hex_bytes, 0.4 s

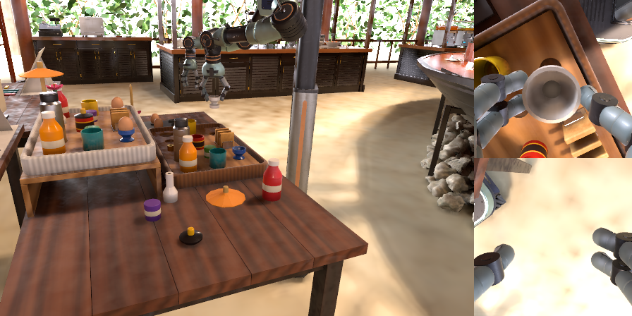R -258 369 2062, 0 100 0, -78 0 63, 68, tips 0 -43 145, 12 42 147, -12 42 147. L -83 304 1438, 3 98 20, 99 0 -16, 42, tips 0 30 145, 12 -29 147, -12 -29 147. Base. Camera 1259, 1 37 93, 100 -3 0

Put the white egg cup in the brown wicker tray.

8067FB7FD8008008007598008008008008008008008008007F3801801800800800C7F80080080080080080080080080080B7AD7F3
